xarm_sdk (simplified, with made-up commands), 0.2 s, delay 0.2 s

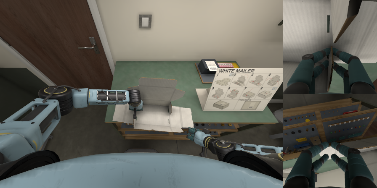R 254 -298 892, 51 13 -85, 9 97 20, 5, tips 19 -10 131, 19 10 131, -19 10 131, -19 -11 131. L 425 33 871, 21 -1 -98, 5 100 0, 0, tips 19 9 129, 19 -4 129, -19 -8 130, -19 5 129. Base. Head 0 58. Camera 118 -1 1539, 53 0 -85, 0 -100 0
right.set_servo_cartesian([254.5, -298.3, 891.9, 166.5, 29.3, 168.0])
right.set_gripper_position(34)
right.move_thumb(18.6, -10.3, 131.2)
right.move_index(18.6, 10.4, 130.9)
right.move_middle(-18.6, 10.5, 131.2)
right.move_ring(-18.6, -10.8, 131.1)
left.set_servo_cartesian([424.6, 33.0, 870.7, 179.8, 11.9, 176.9])
left.set_gripper_position(0)
left.move_thumb(18.6, 9.0, 129.5)
left.move_index(18.6, -4.0, 129.3)
left.move_middle(-18.6, -8.0, 129.5)
left.move_ring(-18.6, 4.6, 129.0)
base.move(0.0, 0.0, 0.0)
head.move(0.0, 58.1)

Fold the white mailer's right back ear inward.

right.set_servo_cartesian([229.3, -235.6, 884.3, 168.5, 42.8, 167.7])
right.set_gripper_position(35)
right.move_index(18.6, 10.9, 131.0)
right.move_middle(-18.6, 11.1, 131.2)
right.move_ring(-18.6, -10.6, 131.3)
left.set_servo_cartesian([424.1, 32.9, 863.4, 179.8, 11.3, 176.8])
left.move_thumb(18.6, -8.5, 120.1)
left.move_index(18.6, 21.1, 112.2)
left.move_middle(-18.6, 19.3, 112.2)
left.move_ring(-18.6, -20.8, 112.9)
base.move(0.1, -0.1, 0.0)
head.move(0.1, 58.0)
